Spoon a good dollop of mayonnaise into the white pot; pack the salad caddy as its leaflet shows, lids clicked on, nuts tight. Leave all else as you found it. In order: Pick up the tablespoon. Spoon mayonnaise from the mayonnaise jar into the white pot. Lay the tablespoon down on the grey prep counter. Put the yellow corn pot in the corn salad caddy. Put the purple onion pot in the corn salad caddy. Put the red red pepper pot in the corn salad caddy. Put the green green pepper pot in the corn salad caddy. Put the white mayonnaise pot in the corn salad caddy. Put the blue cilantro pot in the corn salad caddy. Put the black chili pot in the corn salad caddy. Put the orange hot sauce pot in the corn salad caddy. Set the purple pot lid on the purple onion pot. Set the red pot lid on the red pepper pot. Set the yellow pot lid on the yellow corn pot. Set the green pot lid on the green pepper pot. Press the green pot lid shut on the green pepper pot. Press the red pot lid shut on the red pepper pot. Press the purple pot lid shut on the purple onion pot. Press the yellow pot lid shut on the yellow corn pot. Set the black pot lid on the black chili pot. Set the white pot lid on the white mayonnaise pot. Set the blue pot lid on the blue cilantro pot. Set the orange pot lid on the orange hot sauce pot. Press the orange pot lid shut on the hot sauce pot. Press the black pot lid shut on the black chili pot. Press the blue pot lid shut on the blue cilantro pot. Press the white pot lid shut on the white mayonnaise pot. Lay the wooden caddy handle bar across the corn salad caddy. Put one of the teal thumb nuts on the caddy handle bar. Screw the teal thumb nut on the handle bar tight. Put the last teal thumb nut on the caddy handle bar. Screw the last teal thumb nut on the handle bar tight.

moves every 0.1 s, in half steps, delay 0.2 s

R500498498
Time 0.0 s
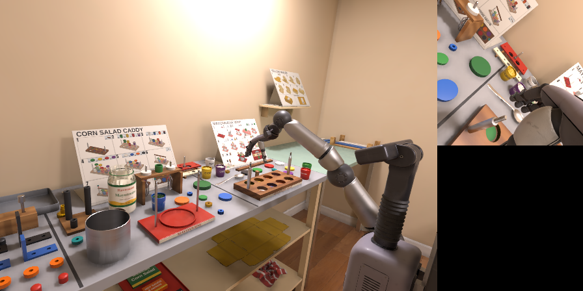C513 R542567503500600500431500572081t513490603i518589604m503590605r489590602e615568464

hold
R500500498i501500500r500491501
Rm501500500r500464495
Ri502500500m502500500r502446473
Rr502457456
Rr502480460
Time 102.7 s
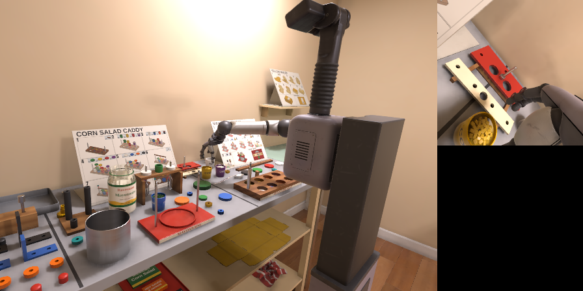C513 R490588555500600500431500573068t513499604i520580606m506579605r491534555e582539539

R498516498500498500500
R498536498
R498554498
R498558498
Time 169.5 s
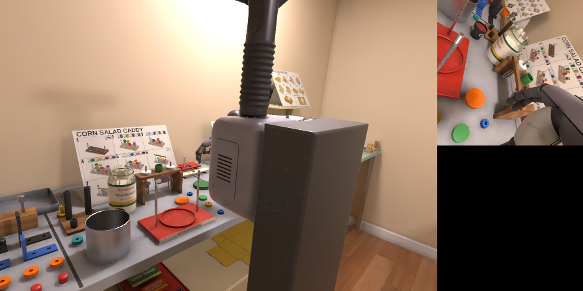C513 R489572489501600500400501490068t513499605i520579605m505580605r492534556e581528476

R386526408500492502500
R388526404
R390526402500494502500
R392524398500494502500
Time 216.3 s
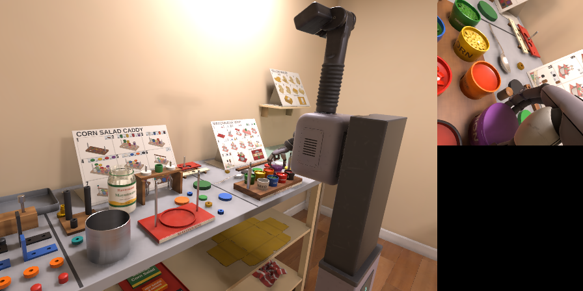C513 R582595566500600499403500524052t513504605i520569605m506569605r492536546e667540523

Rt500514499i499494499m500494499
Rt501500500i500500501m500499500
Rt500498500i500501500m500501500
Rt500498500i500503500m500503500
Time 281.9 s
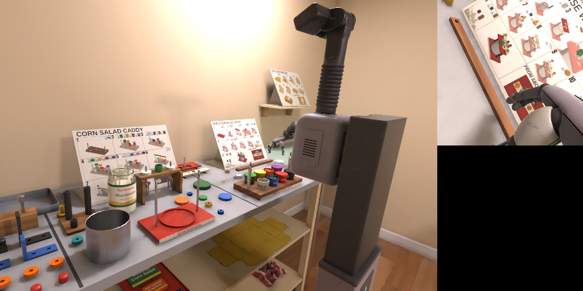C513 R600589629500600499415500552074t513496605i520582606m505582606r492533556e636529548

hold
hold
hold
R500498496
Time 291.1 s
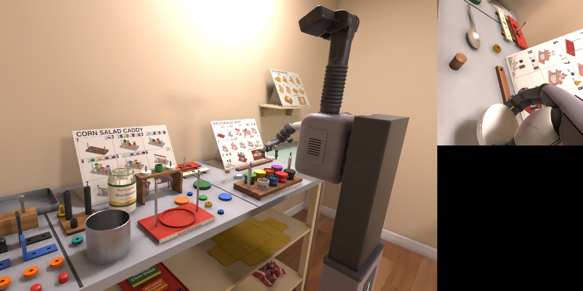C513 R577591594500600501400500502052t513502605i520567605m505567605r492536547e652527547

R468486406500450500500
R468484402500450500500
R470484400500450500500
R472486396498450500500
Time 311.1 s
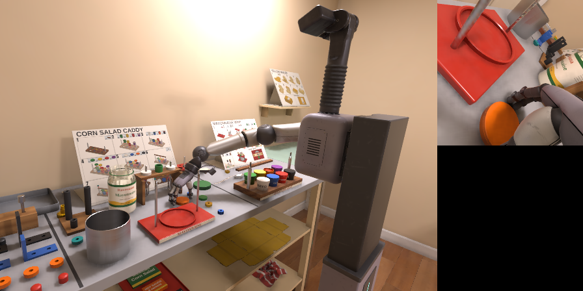C513 R469611482500600500428500431074t513496605i520583605m505582605r492534556e553544513

Rt500505500i499494500
Rm500495500
Rt500504500i500494500m500495500
Rt500504500i500494500m500495500
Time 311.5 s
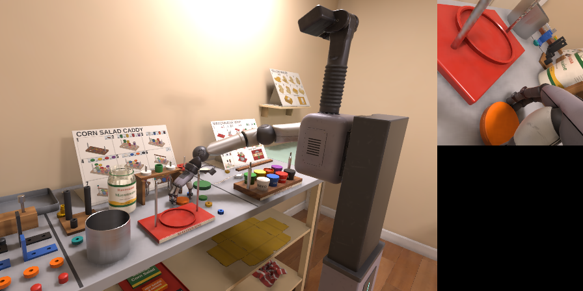C513 R469611482500600500428500431065t513500605i520577605m505578605r492534556e553544513

Rt500504500i500494500m500495500
Rt500504500i500495500m500495500
Rt500499500i500499500m500495500
Rt500501500i500499500m501500500
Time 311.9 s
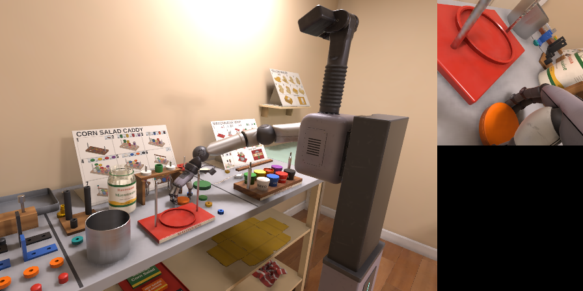C513 R469611482500600500428500431056t513503605i520572605m505573605r492534556e553544513

Rt500512500i500495500m500497500r500500499
Rt501523499i499490500m500492499r500500497
Rt501528497i499487499m500488498
R502494500i499486499
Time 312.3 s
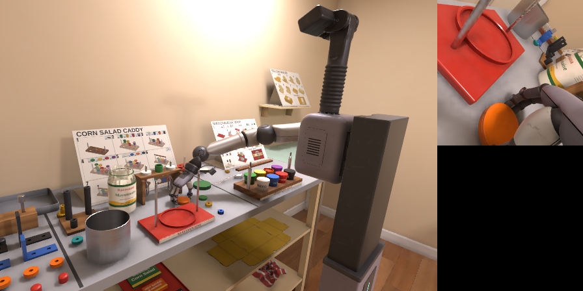C513 R469611482500600500428500431054t513505605i520571605m505571605r492534555e553544513

R502474500i499485498m500487497r500500498
R508450504t502526496r500500498
R534434522500494500500r500500498
R564432542500486500500
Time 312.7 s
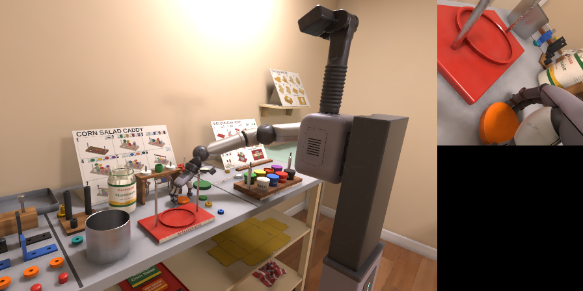C513 R469609482500600500428500431052t512506605i520571605m505571605r492534552e553541515

R592444564500480500500r500500498e566450612
R608456574500476500500e584460614
R616466580500474500500e594472608
R618470580500474500500r500501498e598480598
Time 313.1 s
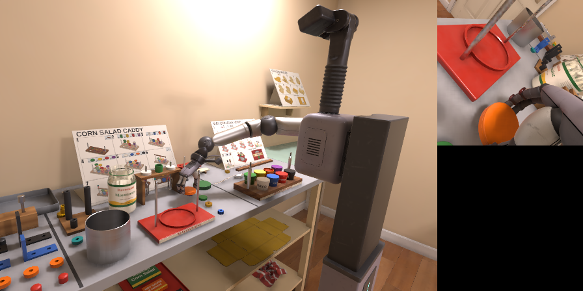C513 R478599489500600500433500426052t513505605i520570605m505570605r492534550e562533531

R620474580500474500500e604488588
R618474580500474498500
R618474582500474498500
R618474580500474498500t503527496r499501499
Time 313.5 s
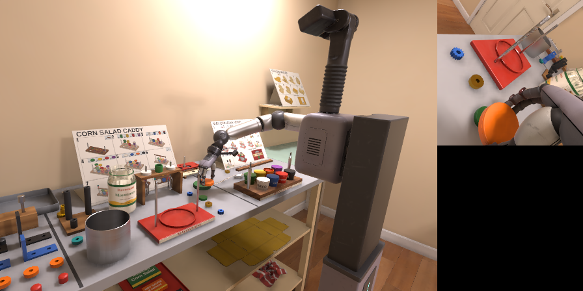C513 R499594504499600500445500416052t513505605i520570605m505570605r492535548e578529546

R618474580500472498500
R620474580500472500500e610496538
R618474582500472500500e610498530
R620476582500474498500e612502524
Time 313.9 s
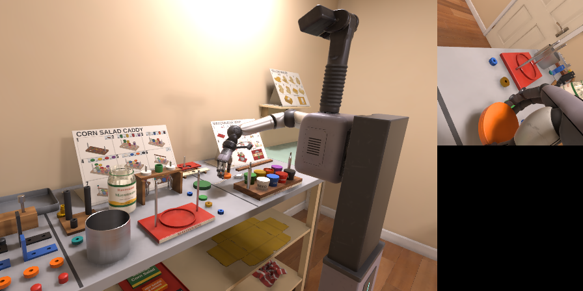C513 R518590517499600500458500409052t514506605i520570605m505570605r491536547e596527554

R618474582500474498500e608498514
R618476580500474498500e604494508
R618476580500474498500e598498502
R618472582500474498500
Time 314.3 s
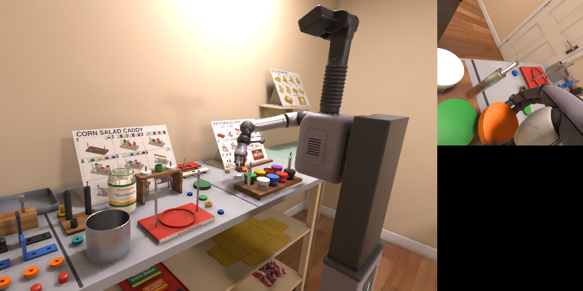C513 R535586529499600500469500405052t514506605i520570605m505570605r491536547e613527557

R618474582500472498500
R616478580500472498500
R610494576500474498500
R598514568500478500500
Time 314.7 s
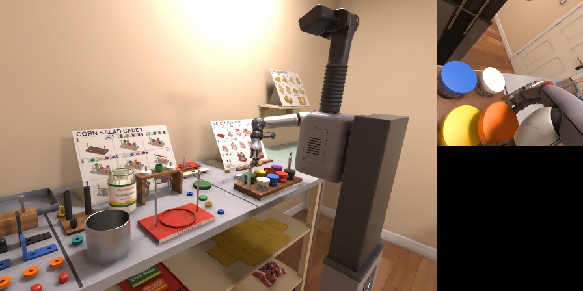C513 R554582542499600500484500401052t514506605i520570605m505570605r491536547e628526556

R570538548500484498500
R538550526
R514540510
hold
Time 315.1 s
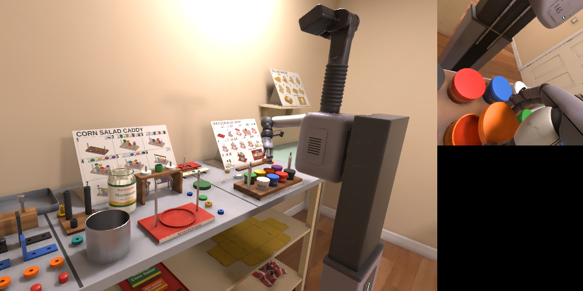C513 R569586552499600500496500400052t514506605i520570605m505570605r491536547e636528554

R500508498502500500500t501526496m500488498
hold
hold
R500498498
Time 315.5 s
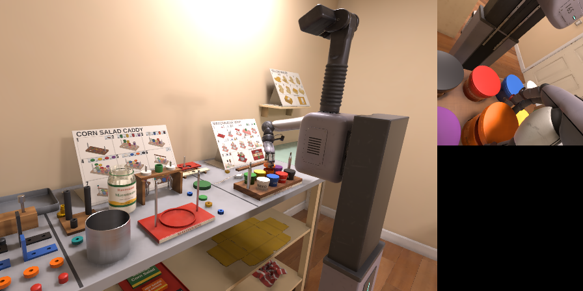C513 R570589553500600500496500400052t514505605i520570605m505570605r491536547e635528554

R498504500e502508500
R496512502500500498500
R496520502
R496522500
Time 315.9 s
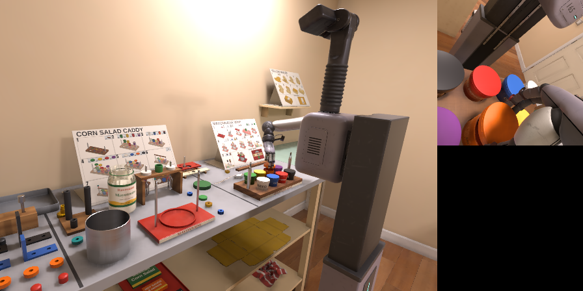C513 R570590553500600500496500400052t514505605i520570605m505570605r491536547e635529554

R498524500
R498522498
R500518498
hold
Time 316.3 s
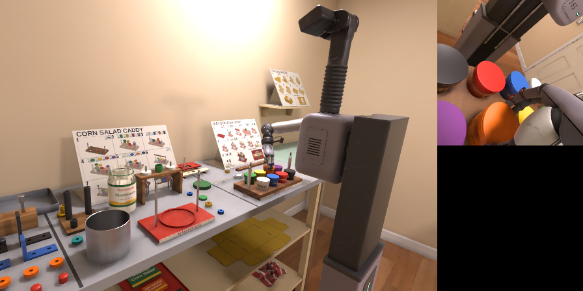C513 R569593553501600500496500400052t514505605i520570605m505570605r491536547e634530555

hold
hold
Rt500520498i499489499m500491499
Rt500507500i500496500m500497500
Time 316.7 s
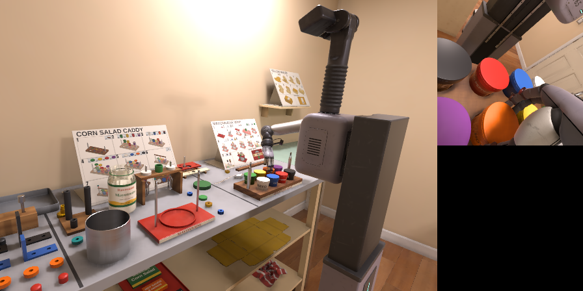C513 R569595553501600500496500400052t514506605i520570605m505570605r491536547e634531555

Rt500499500i500501500m500501500
Rt500498500i500502500m500502500
Rt500497500i500503500m500503500
Rt500496500i500504500m500504500
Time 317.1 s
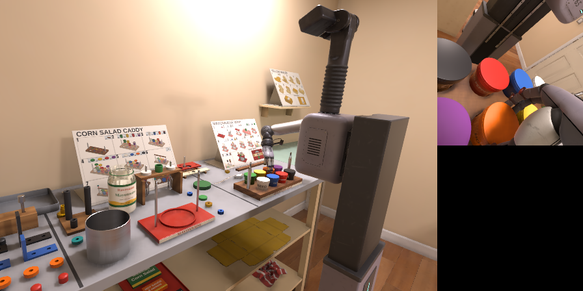C513 R569595553501600500496500400056t513504605i520572605m505572605r491536547e634531555

Rt500492500i500510500m500510500r500499504
R498498498t500494500r501498505
Rr501498506
Rr500499505
